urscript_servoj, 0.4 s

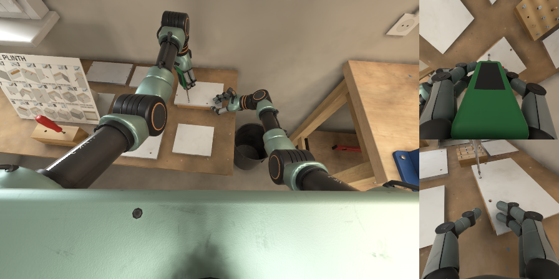R joints 28 -3 48 57 -61 0, 622 -22 58, 33 78 -53, 93 -38 2, 26, tips 0 -22 146, 12 21 146, -12 20 146. L joints 54 -13 44 -9 -99 -130, 648 109 180, -1 1 -100, 76 65 0, 35, tips 0 26 145, 12 -26 146, -12 -25 146. Torso joints 765. Base. Camera 109 0 745, 43 0 -90, 1 -100 0
servoj([0.4872, -0.0606, 0.8434, 1.0000, -1.0718, 0.0008]) # right
rq_move(203) # right
set_thumb([0.000, -0.022, 0.146]) # right
set_index([0.012, 0.021, 0.146]) # right
set_middle([-0.012, 0.020, 0.146]) # right
servoj([0.9378, -0.2331, 0.7738, -0.1497, -1.7322, -2.2718]) # left
rq_move(184) # left
set_thumb([0.000, 0.026, 0.145]) # left
set_index([0.012, -0.026, 0.146]) # left
set_middle([-0.012, -0.025, 0.146]) # left
set_torso([0.765])
set_base([0.000, 0.000, 0.0000])

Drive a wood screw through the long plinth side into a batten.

servoj([0.5077, -0.0601, 0.7849, 1.0042, -1.0621, -0.0128]) # right
rq_move(191) # right
set_thumb([0.000, -0.022, 0.145]) # right
set_middle([-0.012, 0.032, 0.149]) # right
servoj([0.9436, -0.2295, 0.7413, -0.1462, -1.7065, -2.2695]) # left
rq_move(214) # left
set_thumb([0.000, -0.017, 0.122]) # left
set_index([0.012, 0.006, 0.134]) # left
set_middle([-0.012, 0.012, 0.126]) # left
set_torso([0.764])
set_base([0.000, 0.000, -0.0003])
